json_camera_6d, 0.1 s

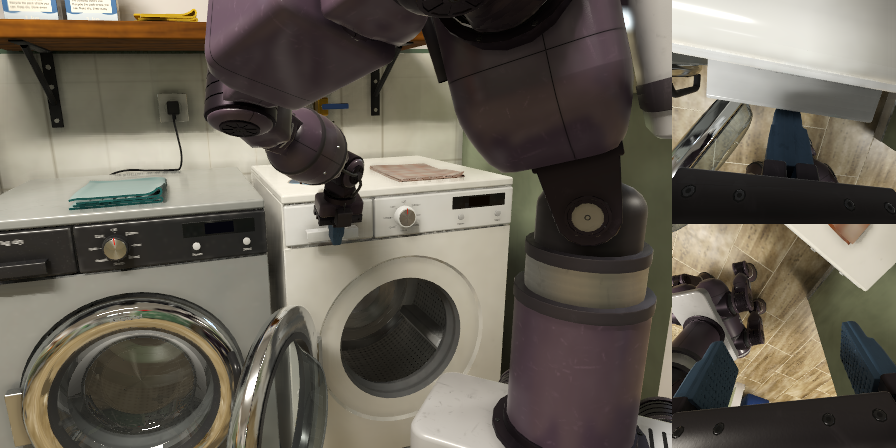R 277 -353 1069, 3 97 25, 48 -23 85, 94. L -2 27 1098, -9 82 57, 96 -9 28, 0. Camera 1056, -3 -97 -25
{"right": {"position": [0.277, -0.353, 1.069], "rotation": [-0.879, -0.096, 0.467, 0.476, -0.230, 0.849], "gripper": 0.094}, "left": {"position": [-0.002, 0.027, 1.098], "rotation": [-0.275, -0.572, 0.772, 0.957, -0.089, 0.275], "gripper": 0.000}}

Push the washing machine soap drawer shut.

{"right": {"position": [0.267, -0.359, 1.079], "rotation": [-0.858, -0.106, 0.503, 0.513, -0.226, 0.828], "gripper": 0.094}, "left": {"position": [-0.001, 0.028, 1.087], "rotation": [-0.275, -0.577, 0.769, 0.957, -0.089, 0.275], "gripper": 0.000}}
